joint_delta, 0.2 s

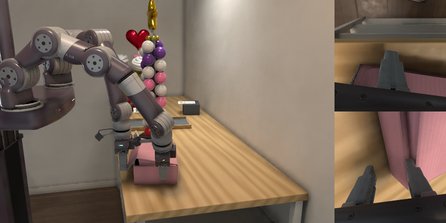R joints 8 51 47 45 37 47 -37, 521 -154 74, 0 44 -90, -2 90 44, 51. L joints -40 56 20 87 1 17 41, 366 -73 49, -1 0 -100, -2 100 0, 0. Torso joints 787. Base. Camera 547 -1235 572, -1 97 -25, 100 1 -1

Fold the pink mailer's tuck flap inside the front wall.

R494505502500493486509499 L513469483504497541490500 B500500500
